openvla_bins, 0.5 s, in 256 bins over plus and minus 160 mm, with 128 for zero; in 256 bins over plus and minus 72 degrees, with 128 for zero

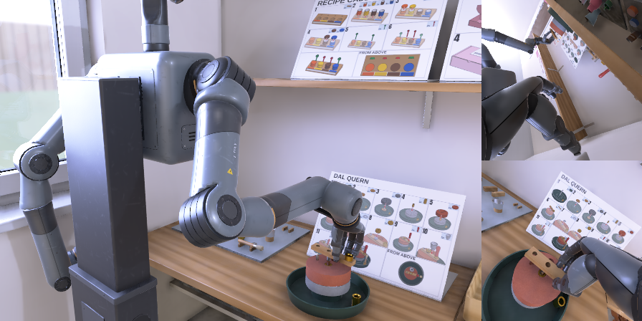R 263 246 1036, -9 94 33, 60 -21 77, 19, tips 17 27 124, 25 63 124, 6 61 125, -14 59 121. L -373 220 1260, 33 -52 79, -89 12 45, 96, tips 17 13 122, 29 -106 123, 6 -107 125, -18 -107 121. Base. Camera 614, 0 -97 -23

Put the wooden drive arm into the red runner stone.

128 138 130 128 128 128 10 128 128 128 128 128 128 128 128 128 128 128 128 128 128 128 128 128 128 255 128 128 128 128 128 128 128 128 128 128 128 128 128 128 128
